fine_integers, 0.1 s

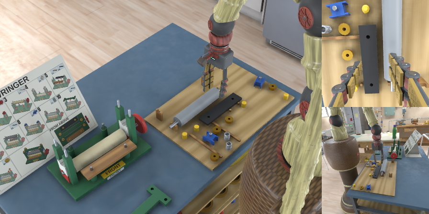R 497 -157 984, -1 5 -100, 100 0 -1, 50. Base. Camera -245 782 2110, 52 -47 -71, -70 -71 -4
49706,-15687,98437,-21946,-21867,-469,4996,0,0,0

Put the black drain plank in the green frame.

48793,-21858,96565,-21959,-21932,-388,4997,-7,-9,1
